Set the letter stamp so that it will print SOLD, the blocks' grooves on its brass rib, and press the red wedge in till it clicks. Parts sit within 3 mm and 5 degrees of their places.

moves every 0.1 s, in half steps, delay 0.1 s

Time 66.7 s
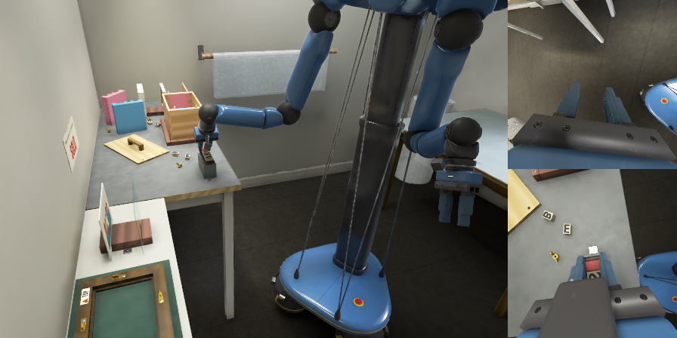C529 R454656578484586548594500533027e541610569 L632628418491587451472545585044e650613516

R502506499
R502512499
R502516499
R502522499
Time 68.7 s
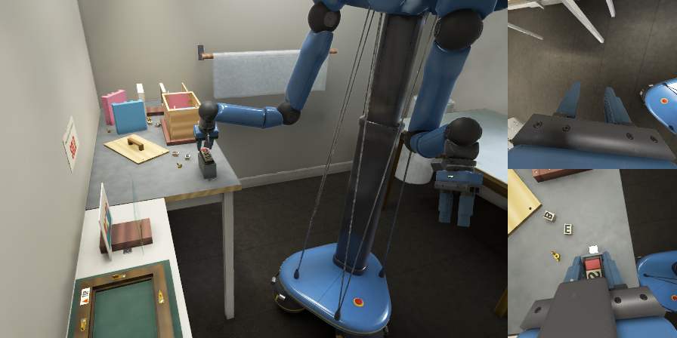C529 R454652578482587546594502533041e541610569 L632628417491587451472545585044e650613516

R513446482479490513500
R521450474476488514500
R528456466475486517500
R532456457479488515500
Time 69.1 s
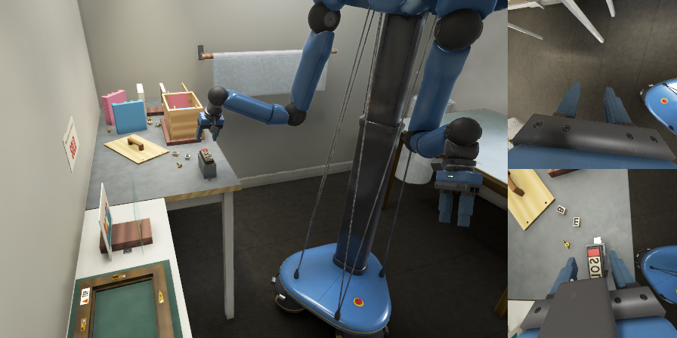C529 R458641572469591528590519540060e550613572 L632628417491587451472545585044e650613516

R538456454486490512500
R534464461494494505500
R523474470496498502500
R511486486
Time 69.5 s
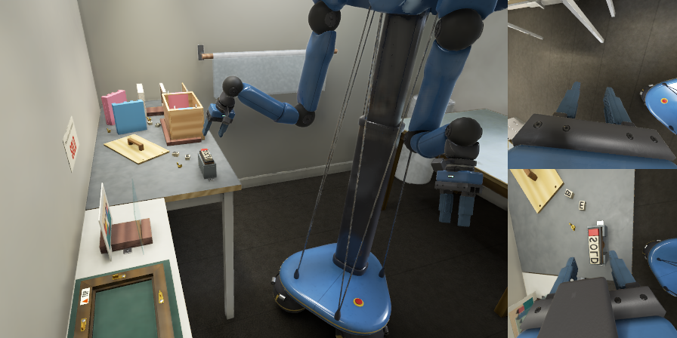C529 R465633564462590520586526543060e556614572 L632628417491587451472545585044e650613516

R503496496500500500500
hold
hold
hold
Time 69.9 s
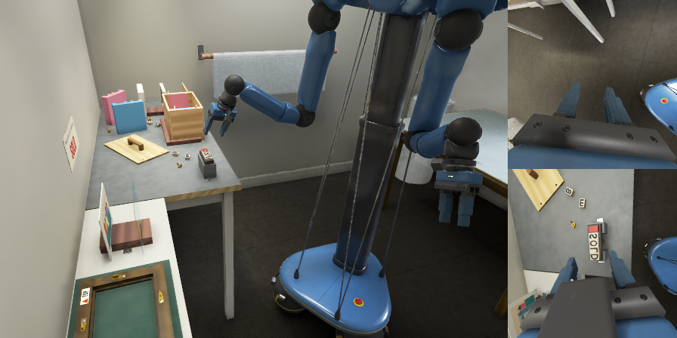C529 R466632563462590520586527543060e557614572 L632628417491587451472545585044e650613516

R500500500
hold
hold
hold
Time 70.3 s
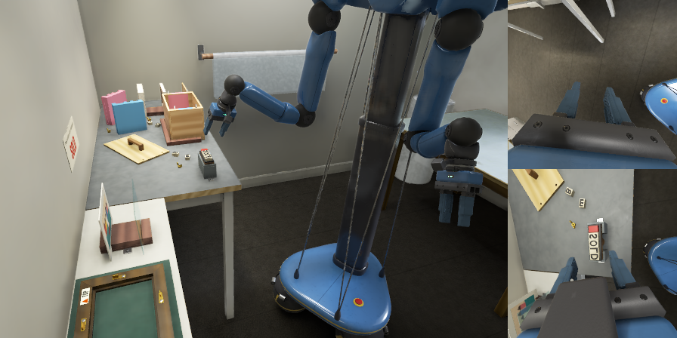C529 R466632563462590520586527543060e557614572 L632628417491587451472545585044e650613516

hold
hold
hold
hold
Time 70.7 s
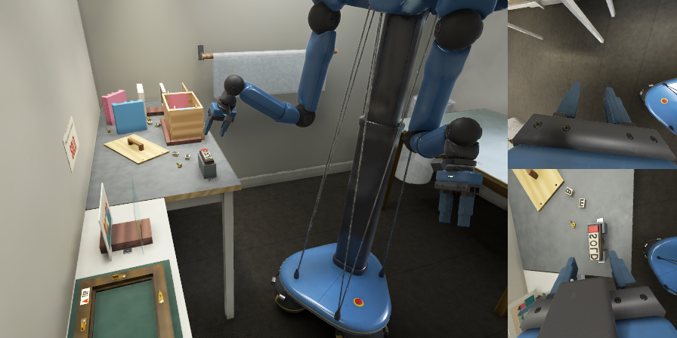C529 R466632563462590520586527543060e557614572 L632628417491587451472545585044e650613516

done
